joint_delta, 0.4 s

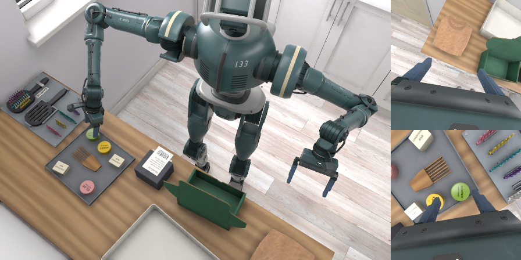R joints 94 92 -126 112 58 -53 69, 356 -487 94, 25 -17 -95, -57 -82 0, 76. L joints -31 58 48 139 67 -87 23, 347 398 281, 55 -1 -83, 0 -100 1, 110. Torso joints 496. Base. Camera 902 234 1380, -47 -21 -86, -40 92 0

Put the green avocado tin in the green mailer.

R486494493480497523497500 L494487515510500490496500 B500500500
